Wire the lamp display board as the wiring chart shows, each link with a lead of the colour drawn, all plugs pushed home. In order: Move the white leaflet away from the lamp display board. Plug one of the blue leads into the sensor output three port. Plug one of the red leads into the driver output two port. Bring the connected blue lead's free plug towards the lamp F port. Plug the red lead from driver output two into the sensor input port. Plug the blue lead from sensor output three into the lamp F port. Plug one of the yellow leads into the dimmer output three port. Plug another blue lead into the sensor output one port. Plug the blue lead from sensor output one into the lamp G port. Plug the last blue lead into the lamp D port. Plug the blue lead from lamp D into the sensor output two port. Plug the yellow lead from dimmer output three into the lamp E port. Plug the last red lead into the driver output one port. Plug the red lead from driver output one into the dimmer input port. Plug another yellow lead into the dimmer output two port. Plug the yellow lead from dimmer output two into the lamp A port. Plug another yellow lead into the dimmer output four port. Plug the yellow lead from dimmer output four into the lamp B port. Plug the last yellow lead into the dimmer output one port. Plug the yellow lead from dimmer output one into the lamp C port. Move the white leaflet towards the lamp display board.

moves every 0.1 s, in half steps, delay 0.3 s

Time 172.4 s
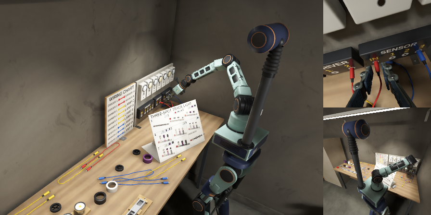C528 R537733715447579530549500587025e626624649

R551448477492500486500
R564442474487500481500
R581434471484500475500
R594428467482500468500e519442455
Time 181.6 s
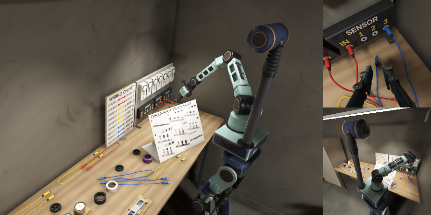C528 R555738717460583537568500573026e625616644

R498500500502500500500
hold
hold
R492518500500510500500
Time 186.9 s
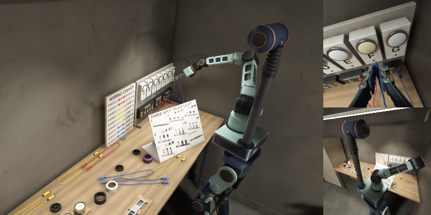C528 R547693721436568535548500588011e654615642

R489502506
hold
R500500498502500502500
hold
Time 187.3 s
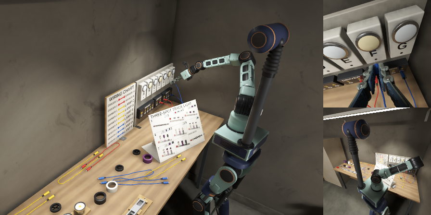C528 R542698721436568535548500588011e649617644

R500500500500500500500
hold
hold
hold
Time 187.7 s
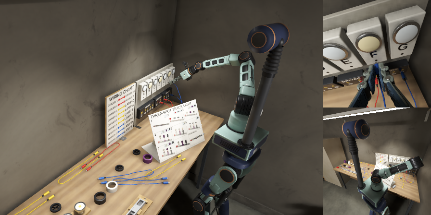C528 R542698721435567536548500588011e649617644

R500498500498498498500
R495498503
R491498504500500500500
R489498506
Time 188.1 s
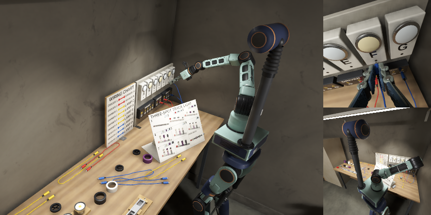C528 R542698721436568535548500588011e649617644

R491498506
R489496506
R484494507
R484494509
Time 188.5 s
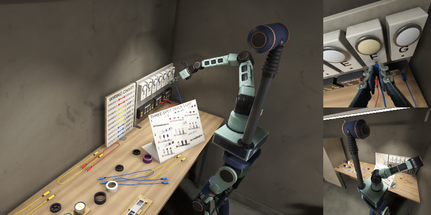C528 R541698722436569535548500588011e648618645

R482494509
hold
hold
R482494509
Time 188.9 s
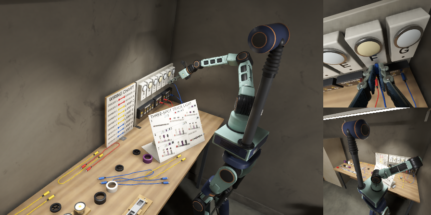C528 R540698722437570534548500588011e646618645

R480492510
R478492510
hold
R484492507
hold
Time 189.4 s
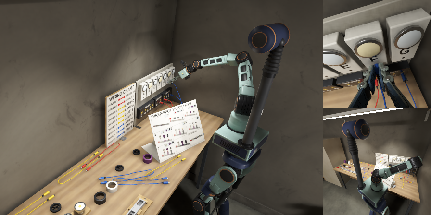C528 R539698723437570534548500588010e645618646

hold
R491496506
R495500503503500505514
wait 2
R498502502
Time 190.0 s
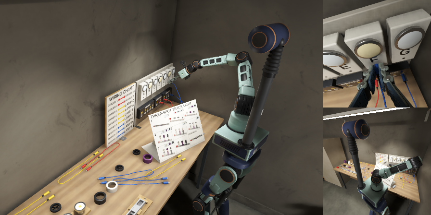C528 R539698723437570534548500588010e645618646

R500500502
R514484492
R532468484
R545462476499500496500
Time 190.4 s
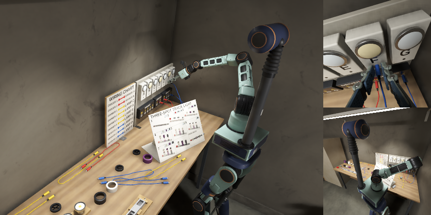C528 R539698723436568535548500588024e646618646

R550470471496500491500
R557486460491500484500e526462468
R571504446484500475500
R583520436478500463500
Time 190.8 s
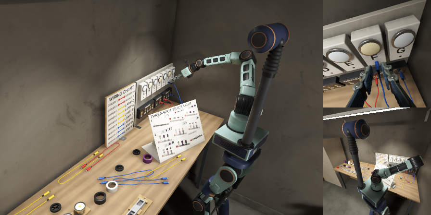C528 R546692719437569535548499588025e652611640

R589528429476500457500
R593530426474502454500
R595528427476502455500e481468474
R586524435477502459500
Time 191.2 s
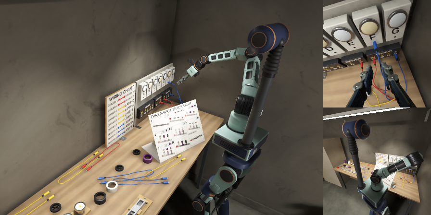C528 R562693707453584526548500588025e653601632

R576522443478500463500
R555516458483500472500
R541512469490500480500
R521508484494500489500
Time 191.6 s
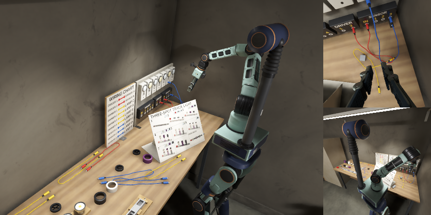C528 R581698692481598511550500587025e650595627

R507504493
hold
R500500500
R498500500
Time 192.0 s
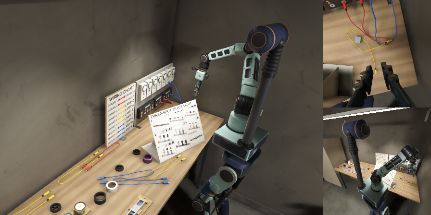C528 R588701686493600505550500587025e648594626

R488506500500490502500
R476512499502480502500
R464520499501468504500
R453524499501460504500
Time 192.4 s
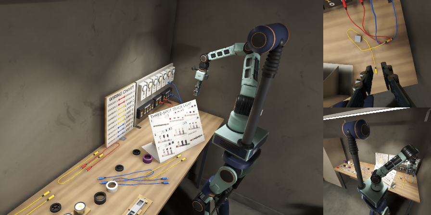C528 R588701686493600504549500587025e648594626

R449526500501456504500e495538538
R443528497501452504500e493542539
R443530497504450503500
R443530497504452501500
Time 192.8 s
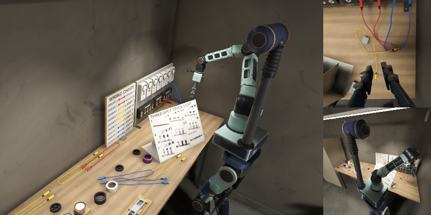C528 R579705686490599503525500597025e647599631

R443528497502452498500
R445530498503452494500
R445530498503452493500
R445528498503452493500
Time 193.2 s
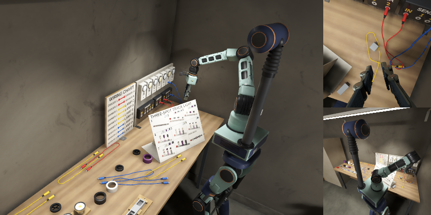C528 R565712686489599499483499599025e640610641

R445530498503452494500e449546521
R445530498503452496500e452546519
R443530499502450498500e450546515
R443528499502450500500e451544511
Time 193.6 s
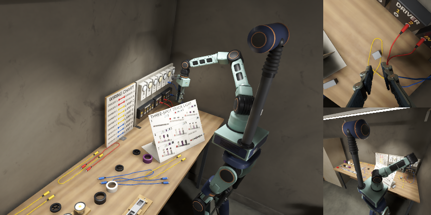C528 R553719685495600498449499586025e629619646

R445530498502452500500e453546509
R447530498500454502500
R454540497500462502500
R466548498500472502500
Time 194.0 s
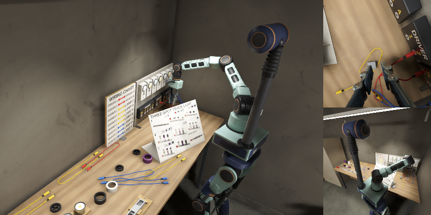C528 R543725685497600497424500565025e620627649

R482550499502484502500
R494542499
R498524498
hold
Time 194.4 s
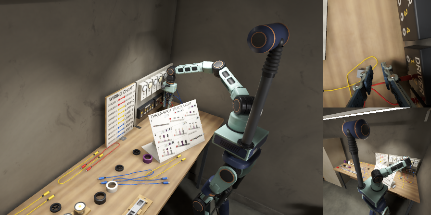C528 R534734685497600495410500543025e611638650

hold
R502500500
R502504500
R500524500
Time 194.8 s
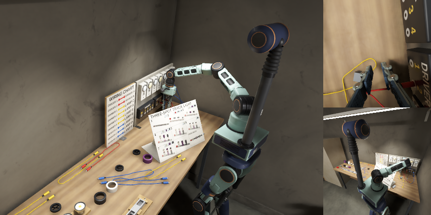C528 R533738685497600496409499542025e610640650

R498546498
R496560497
R498562500
R500550500e493536505
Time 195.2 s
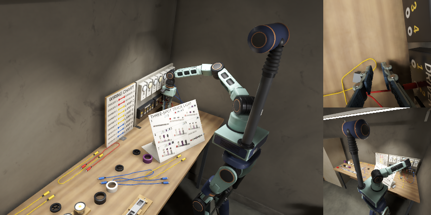C528 R533743684497600496409499542025e609643651

R500538500
R500522500
R500516500
R500512500500500500475
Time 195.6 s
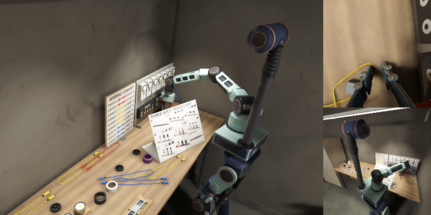C528 R533754684497600496409499542025e607650651

hold
hold
hold
hold
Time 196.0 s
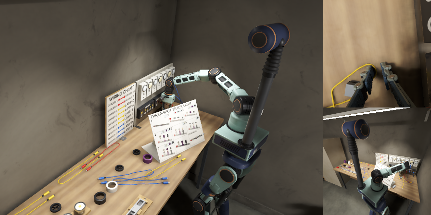C528 R534755684497600495409499542019e607651651

hold
R496504499
R498482500
R500456498
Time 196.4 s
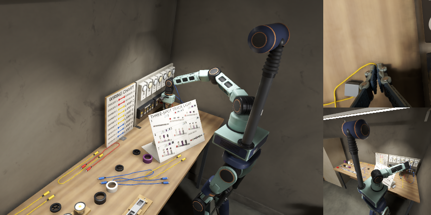C528 R534756684497600495409499542003e607651651

R505430497
R507418495
R507414495e519452496
R505414495e517458495
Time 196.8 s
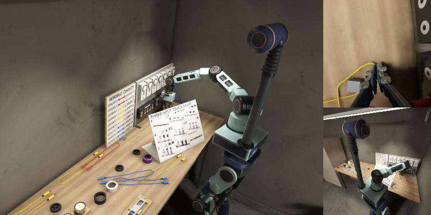C528 R534747684497600496409498542003e609644651

R507414493
R510422488498496498500
R515434466500488498500
R521454445500480500500
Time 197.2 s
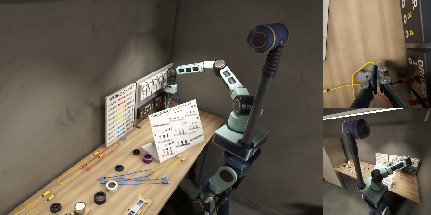C528 R535728683497600496409499542003e613634650

R526482430500472500500
R527506424498470500500e533480498
R519524422498470500500e522492500
R512530425498472500500e510498500
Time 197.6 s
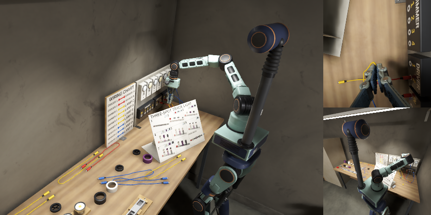C528 R538718674497600497405498532003e618625648

R501534433498474500500e496506501
R491538441498478500500e483512503
R483544448498482500500e473518505
R478546453500484500500e469522504
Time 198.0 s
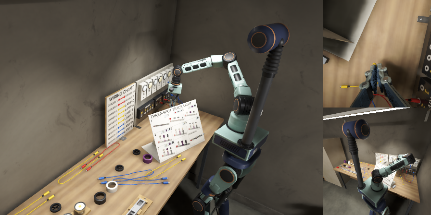C528 R542724656498600496400499508003e623622647

R476546457500486500500e465526503
R474548456500486500500e463526501
R473546458500486500500e462524499
R474546456500486500500e462526499
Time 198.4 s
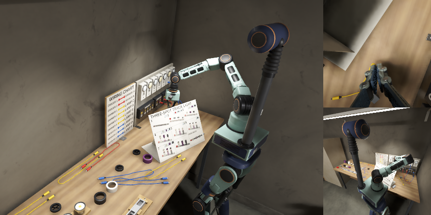C528 R538733647500600495400500497003e618625648

R473544458500486502500e462530499
R473546458500486502500e462530497
R476546457502488500500e460530494
R475542459502488500500e461528493
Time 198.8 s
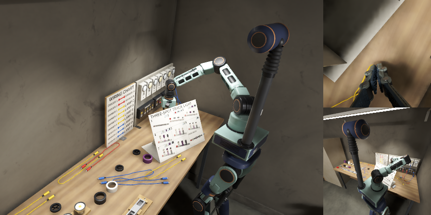C528 R532743637501600495401500486003e609631648

R480534468500490500500e469522492
R486526477500492502522
R492512488
R499502496500498500500
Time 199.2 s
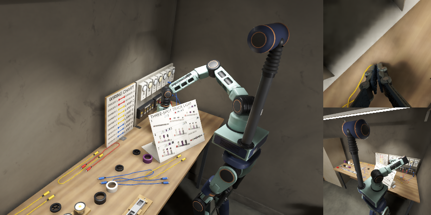C528 R527753629501600496403500477003e601637646

hold
hold
R500502500
R500500500
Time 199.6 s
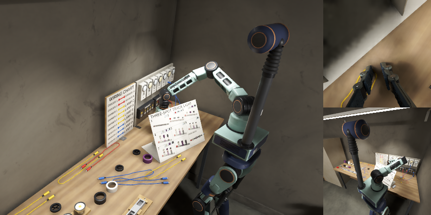C528 R525755626501600496403500474025e597639645

R500482500
R500462502
R500444502
R502434502
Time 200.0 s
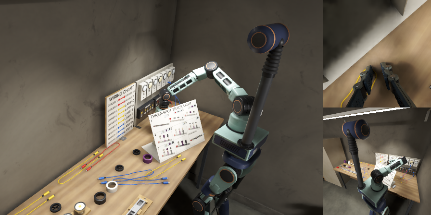C528 R525753626501600496403500474025e598638645

R500432502e521466498
R500440500
R500452500
R500466500
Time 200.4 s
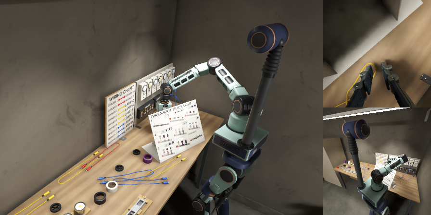C528 R525742627500600496403499474025e600632644

R500482502
hold
hold
hold
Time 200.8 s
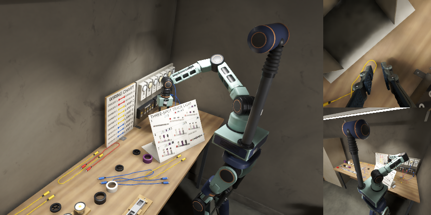C528 R525732627501600496403500474025e603626644

hold
hold
R500500498e492476486
Re480448466
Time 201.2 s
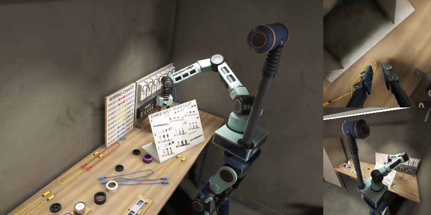C528 R525732627501600496403500474025e603626643

R500500500e471436452
R500500500e467438447
Re468444445
Re468452445
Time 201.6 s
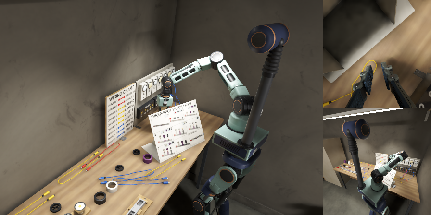C528 R525732627501600496403500474025e599618637

R500500500e468460445
Re469466447
Re469470447
Re469476447
